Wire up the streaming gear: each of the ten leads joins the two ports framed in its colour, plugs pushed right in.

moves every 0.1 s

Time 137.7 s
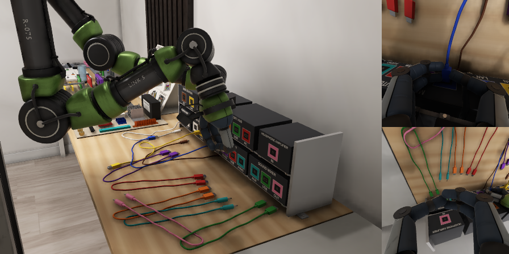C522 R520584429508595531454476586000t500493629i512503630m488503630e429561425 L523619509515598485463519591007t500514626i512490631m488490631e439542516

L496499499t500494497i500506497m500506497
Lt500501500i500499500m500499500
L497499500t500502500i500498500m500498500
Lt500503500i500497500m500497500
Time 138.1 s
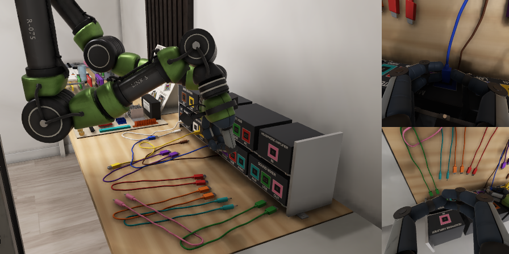C522 R521584430508595530454476586000t500493629i512503630m488503630e429561425 L522619509514598484463520591012t500517626i512488631m488488632e437543516

Lt500503500i500496500m500497500
Lt500506501i500492499m500492499
Lt500506502i500494499m500494499
Lt500503502
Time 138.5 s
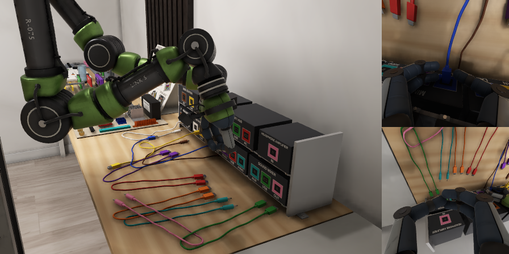C522 R520584430508595530454476586000t500493629i512503630m488503630e428561425 L522619509513598484462520590024t500523628i512481630m488481631e438543516

Lt500499502
R498499502 L498498500
R497502510t500498500i500502500m500502500 L496490499t500498501
R495506521500501500500t500494500i500507500m500507500 L492481500
R492511537499502500500t500492501i500510501m500510501 L481476508500500500500
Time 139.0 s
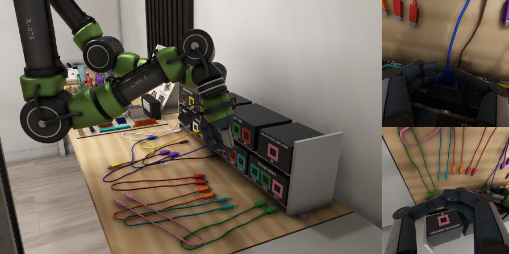C522 R520585432508595530454476586000t500492629i512505630m488505630e428561425 L521616509512598483462520590023t500521629i512481630m488481631e436544516

R490514549499504499500i500509501m500509501 L468477518500500499500
R488517558499505499500i500506500 L454484528500500497500
R487519563499505499500 L446489535500499496500
R487520565499506499500 L442493537500499496500
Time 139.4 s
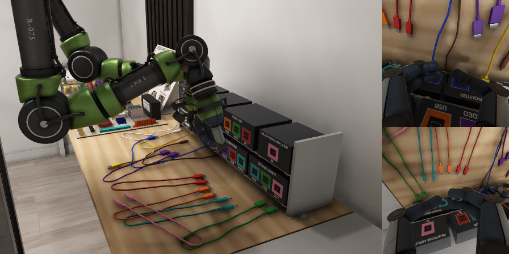C522 R517590448510595529458478588011t500486630i512513631m488513631e426561424 L511610515515598483463521590023t500521629i512481630m488481631e420553520

R487520565499506500500 L442494538500499496500
R488520565499507500500 L442494538501499496500
R488520565499507500500 L442494538501499496500
R488520565499507499500 L442495538501499496500
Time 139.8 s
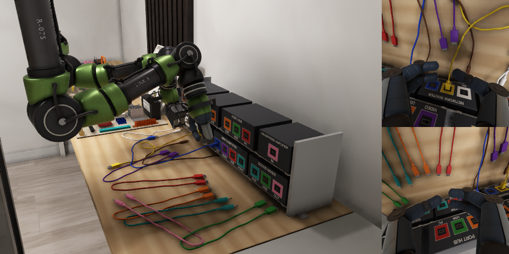C522 R513598473513596526466480592012t500485630i512514630m488514631e431561426 L489608529521597484463523590023t500521629i512481630m488481631e398560525

R487520565499506499500 L443495537500499496500
R487520565499506500500 L447495534501499496500
R488519564499505500500 L453495530501499497500
R489518559499505500500 L462496524
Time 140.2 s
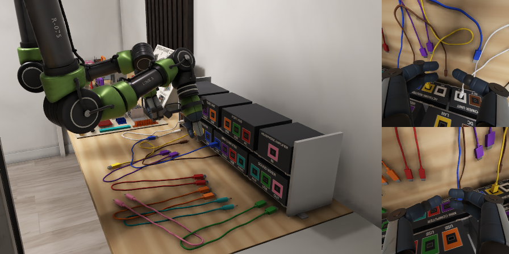C522 R509604493515596523472482594012t500485630i512514630m488514631e438560435 L472607540525596484463524590023t500521629i512481630m488481631e378561525

R490516552 L471497518
R492513542500503500500 L482498511500500499500
R494509532
R496505519
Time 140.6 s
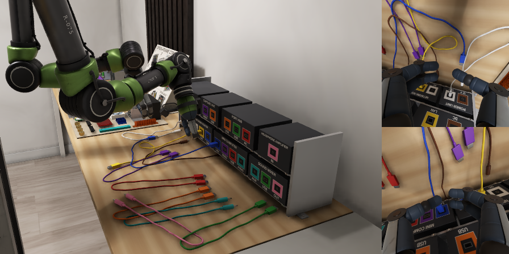C522 R506610511517596521476483596012t500485630i512514630m488514631e443558446 L463606546527595485463525590023t500521629i512481630m488481631e371561523

R497502508
hold
hold
hold
hold
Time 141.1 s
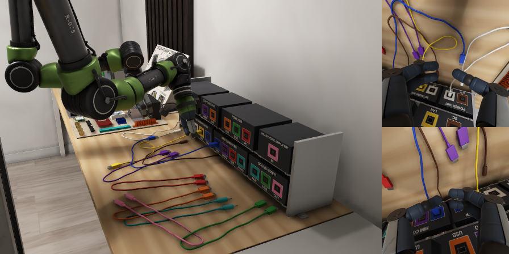C522 R505611514516596521477483596012t500485630i512514630m488514631e444558447 L463606546527595485463525590023t500521629i512481630m488481631e371561523

hold
hold
R500500498
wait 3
R500498500
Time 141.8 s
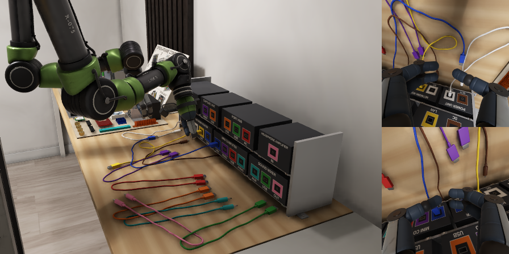C522 R505611513516596521477483596012t500485630i512514630m488514631e444558447 L463606546527595485463525590023t500521629i512481630m488481631e371561523

R500494500e501494501 L499494499e501495500
R500486500e501486501 L499486499e501487500
R499477499e501478501 L499477499e501479500
R499474499e500474501 L499474499e501475500
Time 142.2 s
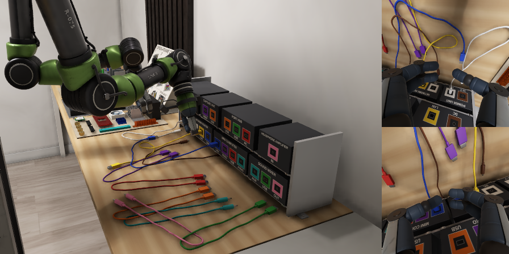C522 R506607514516596521477483596012t500485630i512514630m488514631e444554447 L463602546527595485463525590023t500521629i512481630m488481631e371557523

R499476499e500475500 L499477499e501476500
R499485499e501483501 L500485499e501483500
hold
hold
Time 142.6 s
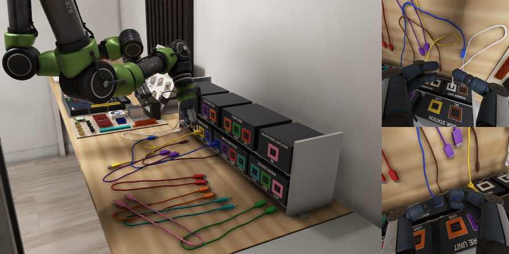C522 R505601513516596521477483596012t500485630i512514630m488514631e444548447 L463596546527595485463525590023t500521629i512481630m488481631e371550523

hold
hold
hold
R500509500497502502500
